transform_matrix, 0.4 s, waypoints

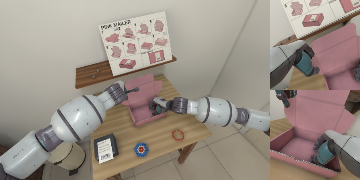R 753 -96 804, 12 36 -93, 99 -2 12, 24, tips 24 39 152, 30 83 154, 6 82 152. L 838 67 970, 19 -17 -97, -98 -2 -19, 32, tips 22 -32 153, 30 -85 155, 6 -84 155. Base. Camera 293 122 1551, 68 -16 -71, -33 -94 -11
right matrix: -0.020 0.993 0.118 0.753 0.933 -0.023 0.360 -0.096 0.360 0.117 -0.926 0.804; gripper: 0.024; thumb: 0.024 0.039 0.152; index: 0.030 0.083 0.154; middle: 0.006 0.082 0.152
left matrix: -0.015 -0.982 0.189 0.838 -0.985 -0.018 -0.171 0.067 0.172 -0.189 -0.967 0.970; gripper: 0.032; thumb: 0.022 -0.032 0.153; index: 0.030 -0.085 0.155; middle: 0.006 -0.084 0.155
base: 0.000 0.000 0.000

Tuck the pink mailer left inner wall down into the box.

right matrix: -0.015 0.992 0.124 0.751 0.932 -0.031 0.362 -0.097 0.363 0.121 -0.924 0.781; gripper: 0.030; thumb: 0.021 0.033 0.153; middle: 0.006 0.084 0.154
left matrix: -0.042 -0.953 0.301 0.824 -0.985 -0.010 -0.170 0.035 0.165 -0.304 -0.938 1.006; gripper: 0.008; thumb: 0.023 -0.049 0.148; index: 0.030 -0.073 0.151; middle: 0.006 -0.081 0.152
